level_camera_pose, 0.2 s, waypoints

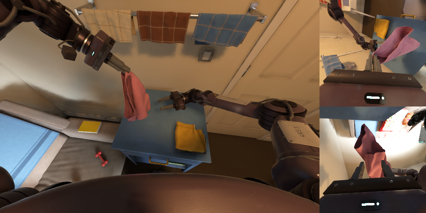R 9 495 388, -97 9 -24, 24 0 -97, 50. L -126 236 346, 71 71 1, -71 71 -1, 2. Base. Camera 704, 0 80 60, 100 0 0
R502624347403509476524500403050 L469559337571571501429571499002 B500500500

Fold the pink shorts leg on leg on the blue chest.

L469559337571571501429571499004
